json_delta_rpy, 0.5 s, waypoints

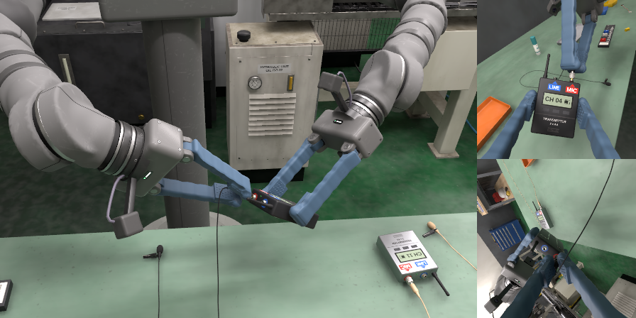R 685 66 1016, -10 81 -58, -21 -58 -78, 5. L 690 135 987, 49 -74 -46, -86 -36 -35, 63. Camera 1151 -8 1447, -77 12 -62, 15 99 1

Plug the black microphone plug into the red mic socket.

{"right": {"position": {"x": -2.1, "y": 12.2, "z": -8.7}, "rotation": {"roll": -0.1, "pitch": 0.0, "yaw": 0.1}, "grip": 0.00}, "left": {"position": {"x": -0.5, "y": -3.4, "z": 3.4}, "rotation": {"roll": -0.3, "pitch": -0.1, "yaw": -0.1}, "grip": 0.43}}
